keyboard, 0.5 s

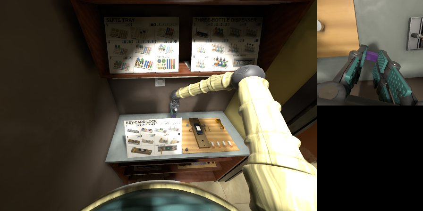R 148 738 725, 0 100 0, -95 0 31, 23. Base. Camera 844, 0 65 76, 100 0 0

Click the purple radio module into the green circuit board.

> a119 f5 s1 q10 x9
